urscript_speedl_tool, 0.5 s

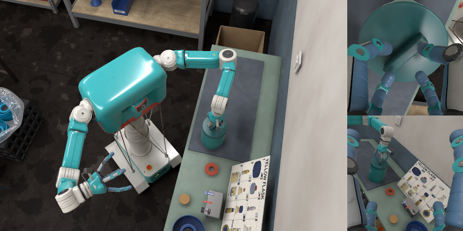R -232 1158 384, 84 10 54, 46 41 -79, 126, tips 0 -73 123, 72 0 123, 0 72 123, -72 0 123. L 189 1511 766, 0 100 0, -72 0 -69, 46, tips 0 29 123, 30 0 123, 0 -30 123, -29 0 123. Base. Camera 2495, -2 88 47, 100 2 0

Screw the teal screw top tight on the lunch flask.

speedl(in_tool([0.000, 0.000, 0.000, 0.00, 0.00, 0.00]), a=5) # right
rq_move(0) # right
set_thumb([0.000, 0.000, 0.000]) # right
set_index([0.000, 0.000, 0.000]) # right
set_middle([0.000, 0.000, 0.000]) # right
set_ring([0.000, 0.000, 0.000]) # right
speedl(in_tool([0.005, 0.000, -0.001, 0.00, 0.00, -1.98]), a=5) # left
rq_move(162) # left
set_thumb([0.000, 0.000, 0.000]) # left
set_index([0.000, 0.000, 0.000]) # left
set_middle([0.000, 0.000, 0.000]) # left
set_ring([0.000, 0.000, 0.000]) # left
set_base([0.000, 0.000, 0.000])
